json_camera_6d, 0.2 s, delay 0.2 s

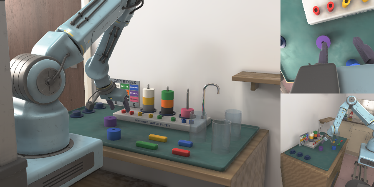R -105 51 1418, 26 75 61, 86 11 -50, 61. Base. Camera 445, 0 -98 -22
{"arm": {"position": [-0.105, 0.051, 1.418], "rotation": [0.441, -0.655, 0.613, 0.860, 0.112, -0.498], "gripper": 0.061}, "base": [0.000, 0.000, 0.000]}

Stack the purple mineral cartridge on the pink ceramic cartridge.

{"arm": {"position": [-0.154, 0.066, 1.433], "rotation": [0.441, -0.654, 0.615, 0.860, 0.112, -0.497], "gripper": 0.061}, "base": [0.000, 0.000, 0.000]}
